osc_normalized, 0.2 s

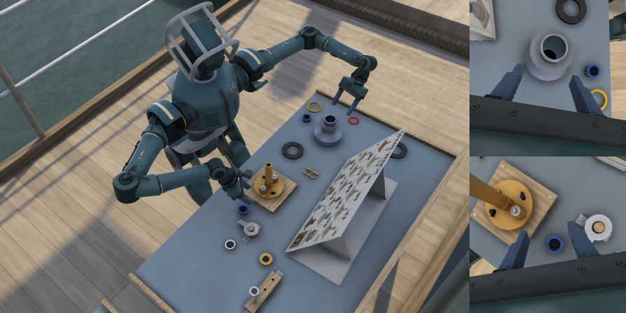R 402 -135 120, 30 40 -87, 80 -60 -1, 60. L 380 434 154, -5 -53 -85, -100 9 0, 72. Base. Camera 1083 -711 1458, -50 39 -78, 67 74 -7

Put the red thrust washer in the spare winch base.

[0.160, -0.229, 0.017, 0.006, 0.004, 0.031, -0.14, 0.026, 0.253, -0.075, -0.004, -0.001, 0.004, -0.30, 0.000, 0.000, 0.000]
